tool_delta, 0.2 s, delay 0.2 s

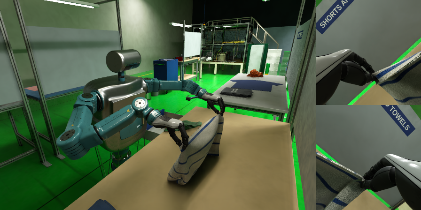R 83 364 553, 39 88 -27, 72 -48 -50, 0, tips 17 38 126, 22 52 126, 7 53 127. L 332 374 868, 38 87 -30, -68 48 55, 0, tips 17 -44 124, 23 -58 125, 4 -48 125. Base. Camera 1435, -1 34 94, 100 3 0

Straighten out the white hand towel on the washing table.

R515570481481502497500t504542476i495472485m498484491 L478438482519503503500t503463478i496524488m502514491 B500500500
